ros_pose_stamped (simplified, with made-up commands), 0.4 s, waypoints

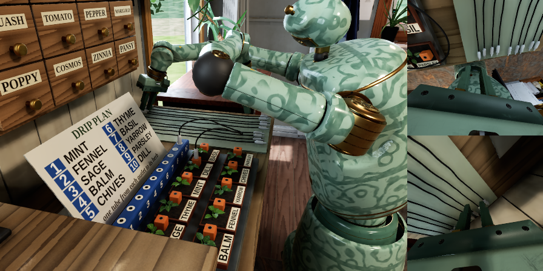R 772 -138 80, 36 9 -93, 53 80 28, 21. L 383 -61 127, -24 -9 -97, -41 -89 19, 21. Base. Camera 381 845 463, 15 -88 -44, -99 -17 -1
right_pose: {position: {x: 0.7717, y: -0.1384, z: 0.0796}, orientation: {x: 0.299, y: 0.936, z: 0.098, w: 0.160}}
right_gripper: {position: 0.0207}
left_pose: {position: {x: 0.3828, y: -0.0608, z: 0.1265}, orientation: {x: 0.966, y: -0.221, z: -0.109, w: 0.074}}
left_gripper: {position: 0.0214}
base: {forward: 0.0000, left: 0.0000, turn_left: 0.000}

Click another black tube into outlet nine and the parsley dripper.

right_pose: {position: {x: 0.8212, y: -0.1305, z: 0.0626}, orientation: {x: 0.103, y: 0.931, z: 0.013, w: 0.350}}
left_pose: {position: {x: 0.3564, y: -0.0805, z: 0.0882}, orientation: {x: 0.948, y: -0.109, z: -0.298, w: 0.025}}
base: {forward: 0.0001, left: -0.0001, turn_left: 0.000}
